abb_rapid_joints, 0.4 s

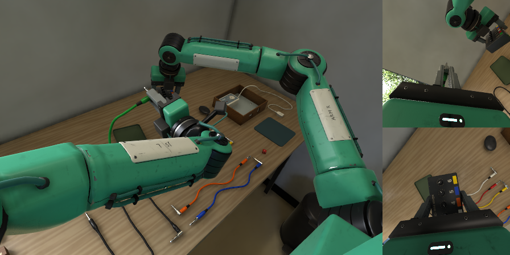R joints 117 43 -118 78 98 -78 69, 730 -371 231, 23 -12 -97, -61 -79 -5, 72. L joints 124 -2 -105 109 28 -89 -141, 571 -170 399, 98 -20 1, -4 -25 -97, 12. Torso joints 521. Camera 224 149 735, 43 -61 -67, -75 -65 12
T_ROB_R: MoveAbsJ [117.1,42.8,-117.5,77.6,98.0,-78.3,69.2], vmax, fine, tool0;
T_ROB_R: g_MoveTo 71.9;
T_ROB_L: MoveAbsJ [123.7,-2.3,-105.2,108.6,27.8,-88.9,-141.4], vmax, fine, tool0;
T_ROB_L: g_MoveTo 12.0;
Set_torso [521.3];

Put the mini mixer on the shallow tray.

T_ROB_R: MoveAbsJ [123.6,33.5,-119.5,72.6,103.1,-92.9,98.4], vmax, fine, tool0;
T_ROB_R: g_MoveTo 61.8;
T_ROB_L: MoveAbsJ [123.8,-2.3,-105.1,108.6,27.9,-88.8,-141.6], vmax, fine, tool0;
T_ROB_L: g_MoveTo 0.2;
Set_torso [519.9];
